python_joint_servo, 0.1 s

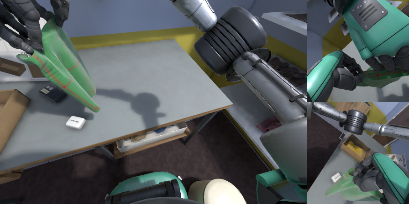R joints 101 3 -54 85 93 -89 -9, 417 153 1107, 0 1 -100, -2 100 1, 0, tips 16 43 123, 21 56 125, 4 55 124, -13 50 122, -28 53 109. L joints 99 37 -47 78 107 -103 -40, 528 148 1111, 1 0 -100, -1 100 0, 0, tips 17 -42 122, 21 -57 125, 4 -55 124, -13 -52 121, -28 -53 109. Torso joints 182. Base. Head -12 42. Camera 168 -17 1220, 58 -15 -80, -20 -98 4
right.servo_j([1.770, 0.052, -0.946, 1.485, 1.615, -1.546, -0.152])
right.gripper.move(0.000)
right.move_thumb(0.016, 0.043, 0.123)
right.move_index(0.021, 0.056, 0.125)
right.move_middle(0.004, 0.055, 0.124)
right.move_ring(-0.013, 0.050, 0.122)
right.move_little(-0.028, 0.053, 0.109)
left.servo_j([1.726, 0.650, -0.828, 1.370, 1.867, -1.797, -0.700])
left.gripper.move(0.000)
left.move_thumb(0.017, -0.042, 0.122)
left.move_index(0.021, -0.057, 0.125)
left.move_middle(0.004, -0.055, 0.124)
left.move_ring(-0.013, -0.052, 0.121)
left.move_little(-0.028, -0.053, 0.109)
torso.move(0.182)
base.move(0.000, 0.000, 0.000)
head.move(-0.209, 0.732)

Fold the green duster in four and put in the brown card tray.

right.servo_j([1.773, 0.044, -0.951, 1.478, 1.612, -1.544, -0.152])
right.move_thumb(0.017, 0.057, 0.117)
right.move_index(0.020, 0.045, 0.121)
right.move_middle(0.004, 0.052, 0.123)
right.move_ring(-0.013, 0.051, 0.122)
left.servo_j([1.722, 0.657, -0.825, 1.369, 1.869, -1.796, -0.706])
left.move_thumb(0.017, -0.055, 0.117)
left.move_index(0.020, -0.046, 0.121)
left.move_middle(0.004, -0.053, 0.123)
base.move(0.000, 0.007, 0.000)
